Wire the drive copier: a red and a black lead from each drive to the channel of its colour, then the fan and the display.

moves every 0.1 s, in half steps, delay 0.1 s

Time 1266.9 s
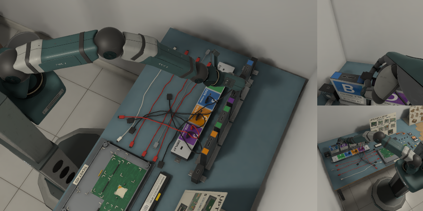C563 R558816434539577551581498441009t518530607i518563608m507545562e444723418

R465464513479482498500m500500501
R464478511473478497500i501493497
R463488510470476497500t500503498i501494497
R463490510470476497500
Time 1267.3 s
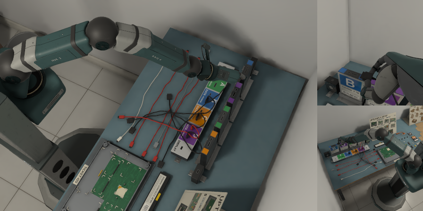C563 R550811436534584542589487456009t518530607i518563609m507545563e441713419

R461492508472476496500
R462490505472476496500
R463490504470476497500
R460490504470476497500
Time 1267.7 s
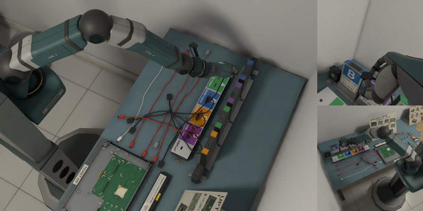C563 R542809436530591528594476476009t518530606i518563609m507545563e437706420

R459492502472478496500
R459490502472478496500
R459490502472476496500
R460492501469476496500
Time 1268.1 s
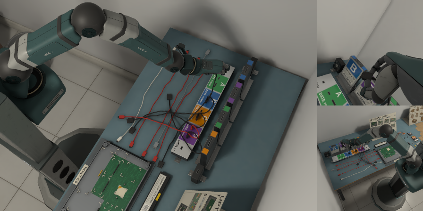C563 R533807436530594513595470498009t518530606i518563609m507545563e433699420

R463494501471476494500
R467498503472478496500
R476504503472478496500
R484510504469478496500
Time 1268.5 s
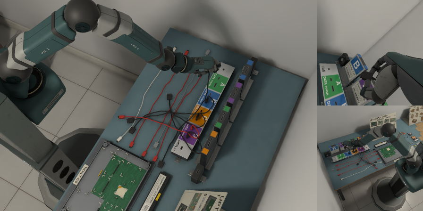C563 R526807436533594497593468521009t518530606i518563609m507545563e431695421

R494514505471478494500
R500520508472478496500
R507526510472478496500
R514532512471476494500
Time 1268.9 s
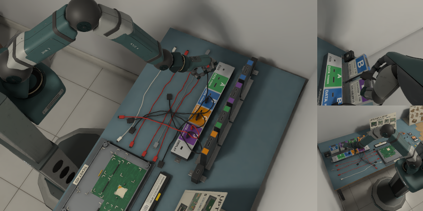C563 R526811437538591483586472542009t518530606i518563609m507545563e432698423

R518536514471476494500
R519538512471478494500
R519538512472478493500
R518538514472478493500
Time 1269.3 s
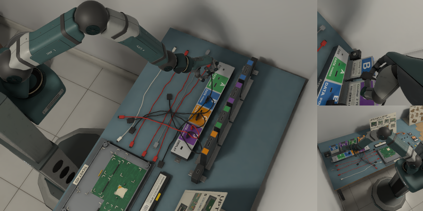C563 R531818439546584471576480562009t518530606i518563609m507545563e437706425

R516538515471476492500
R516538515471476492500
R516538515472478493500i501493497
R514538515472478493500t499503499
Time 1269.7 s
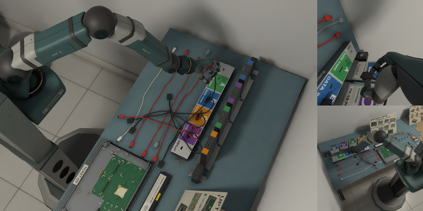C563 R535826441556574462564491577009t518530606i518563609m507545563e440715428

R514538515471478492500
R512540516471478492500
R511544517471478492500
R509548516473480492500
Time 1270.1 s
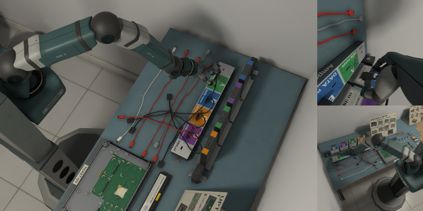C563 R538834444566562457550506586009t518530607i518563609m507545563e443724430

R507550510482486495500
R501546504
R499528501
hold
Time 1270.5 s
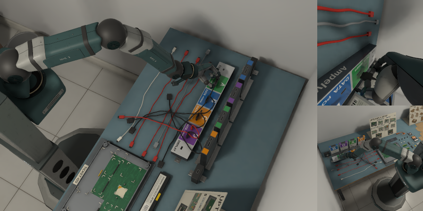C563 R539843445570557457545512589009t518530607i518563609m507545563e444733431

R500500500
hold
hold
R500500500503502506500
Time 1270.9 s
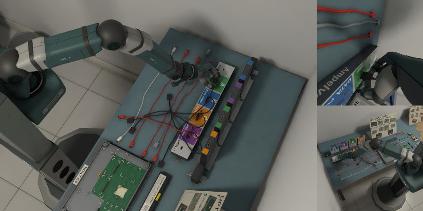C563 R539843445570557457545512589009t518530607i518563609m507545563e444733431

R501500501504504513500
R503498500504504513500
R500498500502504511500
hold
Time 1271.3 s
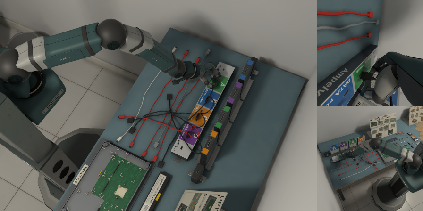C563 R539844445564563456546514588009t518530607i518563609m507545563e444732431

R500500500503502503500
hold
R500500500500500500500
hold
R500500500
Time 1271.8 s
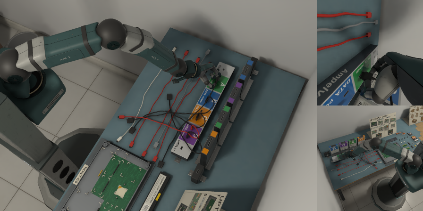C563 R539844445563564456547514587009t518530607i518563609m507545563e444732431

R500502500
R500504500
R500504500
hold
R501502501
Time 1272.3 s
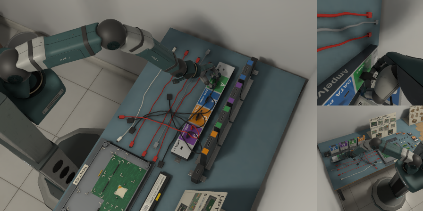C563 R539844445563564456547514587009t518530607i518563609m507545563e444732431

Rt501504498
R500502503t501505498
Rt501506498i501492496
R501502501t501507497i501491495m500500499
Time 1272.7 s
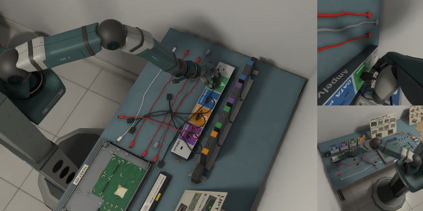C563 R539844446563564456547514587009t517530607i518563609m507545563e444733431

Rt501508497i502490495
hold
Ri502490495
hold
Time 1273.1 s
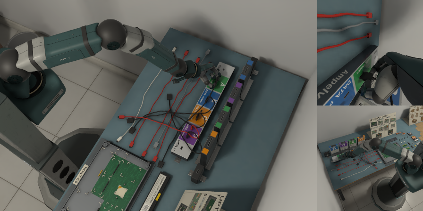C563 R539844446563564456547514587009t517530607i518562608m507545563e444733431

R499500499
R500502497
R500504497t501507497i501491496
R499504496t501506497i501492496
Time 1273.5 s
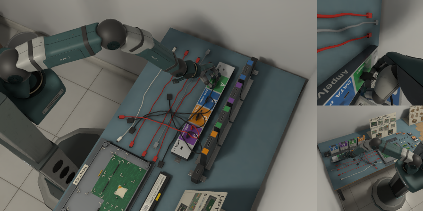C563 R539844446563564456547514587009t518530607i518562608m507545562e444733431

R497502494t502507497i502491496
R499502493t501508497i502490496
R499502493i502489495
hold
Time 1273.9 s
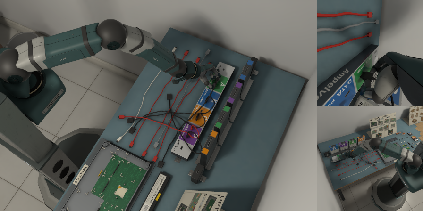C563 R539844445563564456547514587009t518530606i518563608m507545562e444733431

R501502499500500500500t500507497i501491496
R503502500t500504498i501493497
R503500503t500503499i501494498
R504500504t500504498i501493497
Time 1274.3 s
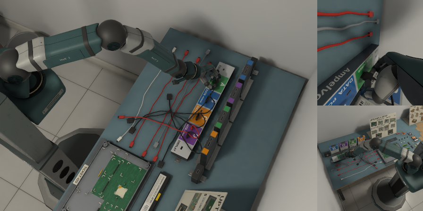C563 R539845445563564456547514587009t518530607i518562608m507545562e444733431

R504500504t501503498i501494497
R504500504m500500501
R501502504t501504498
R501504504i501493497
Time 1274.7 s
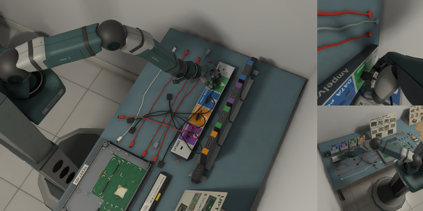C563 R540844445563564456547514587009t518530606i518563608m507545563e444733431

Rt501506498i502492497
R500504503500500500500t501507497i502491496m500500499
Rt501508497
Ri501490495
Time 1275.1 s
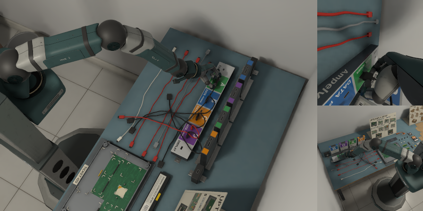C563 R539845446563565456547514587009t517530607i518562608m507545563e444733431

hold
Rt502509496
hold
hold
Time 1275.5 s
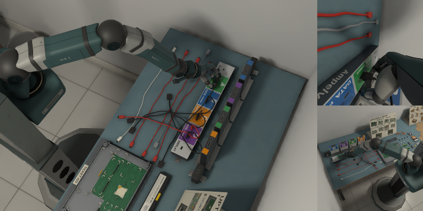C563 R539845446563565456547514587009t517530607i518562608m507545562e444733431

hold
R500504500504502496500i502489495
R500504500510506493500t502510496
R499506499513508493500
R499506499513508493500
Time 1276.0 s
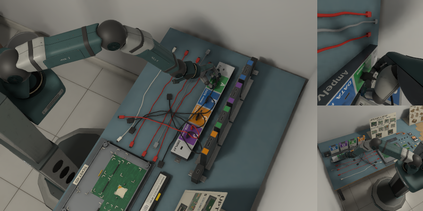C563 R539845446563565457549509587009t517530607i518562608m507545562e444734431

hold
hold
hold
hold
R500508500503502494500
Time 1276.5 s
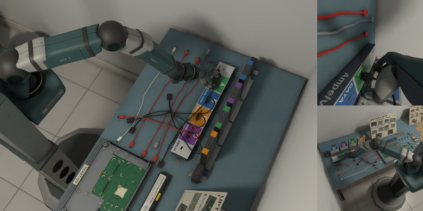C563 R539845446564565458552504585009t516530607i518562608m507545562e444734431

R499510499505502490500t504515492i503485492m500500501
R499510499505502490500t504517491i503483491
R497512500506502492500
R497514500506502492500t505517491i503483490
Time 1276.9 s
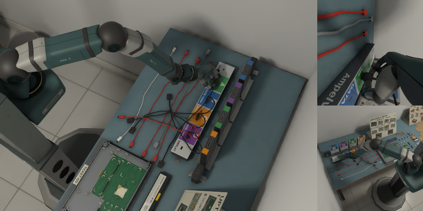C563 R539845445567562460553498585008t516530607i521562609m507545563e445735431

R497516500505502493500i499482488m500500499
R499514499503500494500
Ri504483490
R500512500500500500500
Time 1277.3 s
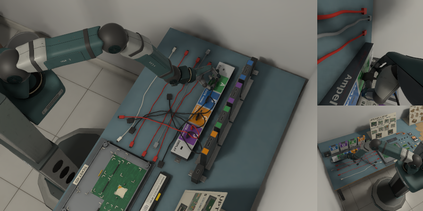C563 R539845445570560461554493584008t516530607i519562608m507545562e445737431

hold
hold
hold
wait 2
R500514500t505521489i504481489
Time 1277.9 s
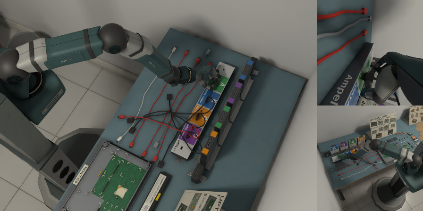C563 R539845445570560461554493584008t517530607i518562608m507545562e445737431

R500516500501502499500t507526484i506476484
R500518500504502499500t507527483i506475483
R499520501
R499520501503502500500t504527483
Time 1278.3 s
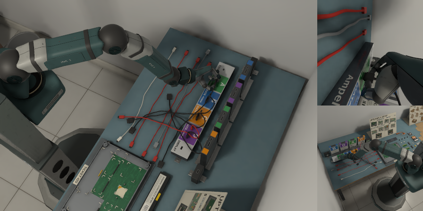C563 R539846445570560461554490583008t517530607i518561607m507545562e445738430

R499522501
R499524501501502499500
R499526501501500499500
hold
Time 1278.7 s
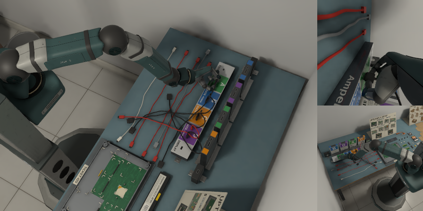C563 R539846445571560462555488583007t515531607i518561607m507545562e445739430

R497524503501500501500
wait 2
R497526503
hold
R497528503
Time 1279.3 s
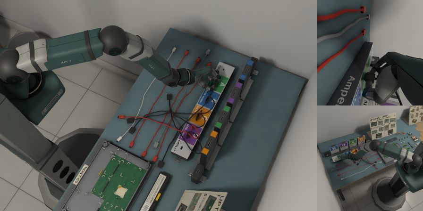C563 R538847445571560462555487582007t514531606i518562608m507545562e445739430

R497530503
R497530503
R497532503
R497532503501500501500
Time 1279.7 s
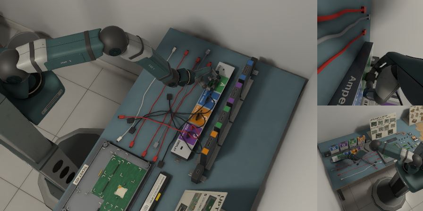C563 R538848445570560462555487582007t513531606i518562608m507545562e445740430

hold
hold
hold
hold
R499516501497498503500t507523486i505477485
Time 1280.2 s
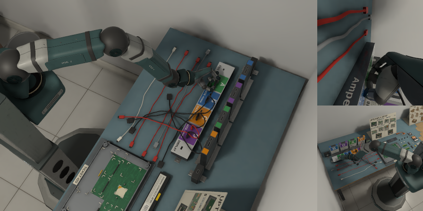C563 R538848445570560462556486582007t513531607i518562608m507545562e445741430

R501510501t507521488i505479487
R501506501494498503500t506519489i504480489
R501502501491496505500t506518490i504481490
R501498501490496504500t505517490i504482490
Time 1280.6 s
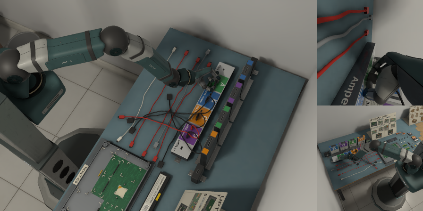C563 R538848445569561461555491583007t514531607i518562608m507545562e445740430

R501494501490496504500
R501492501493496504500t503516491i503483491
R501490501t502514492i503485492
R501490501t502516491i503484491
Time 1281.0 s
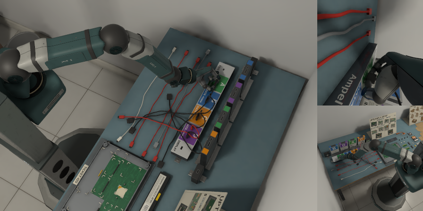C563 R539847445569560460553497585008t517530607i520562609m507545562e445738431

Rt501516491
hold
R500492500500500500500t501516491
Rt500512494i502487494
R500496500t500504498i501495498
R500500500t500499500i500501500
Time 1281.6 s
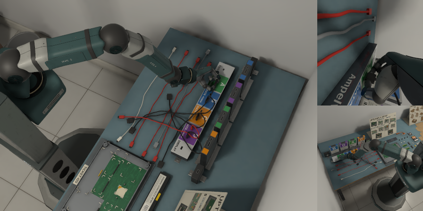C563 R539847445569560460552497585008t517530607i518562608m507545562e445738431

Rt500497500i500503500
Rt499495499i499505499
Rt499495499i499506499m500499505
Ri499504499m500498507
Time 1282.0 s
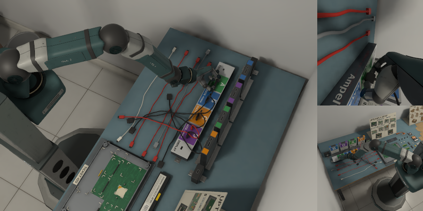C563 R539847445569560460553497585014t517526607i517566608m507545562e445738431

Rt500501500i500501500m500499508
Rm500499507
Rt501502499
R500502500m499500504
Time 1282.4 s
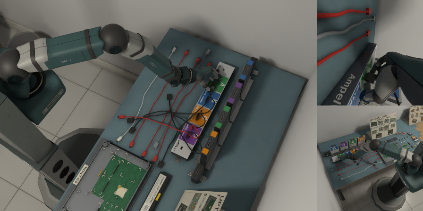C563 R539847445569560460553497585015t517525607i517568608m507543571e445738431

R500500500m499501504
R493490504
R483478511501498501500
R474466516
